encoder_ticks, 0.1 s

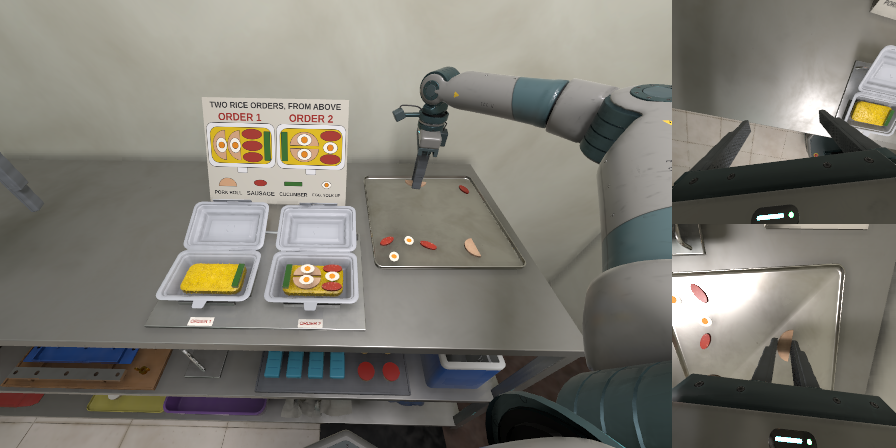R joints 102 54 -106 79 -82 85 -36, 670 -461 899, 0 0 -100, 87 -50 1, 24. L joints 112 52 -97 81 102 -102 29, 646 427 1053, 0 0 -100, 0 -100 0, 128. Torso joints 618. Base. Head -19 44. Camera 134 -27 1347, 68 -23 -69, -32 -95 0
3207,2661,847,2948,1110,3018,1639,24,3320,2642,944,2968,3203,885,2379,128,618,0,0,2048,1833,2544

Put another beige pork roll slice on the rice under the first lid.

3227,2631,858,3042,1124,3032,1874,23,3320,2642,944,2968,3203,886,2379,128,618,0,0,2048,1833,2544
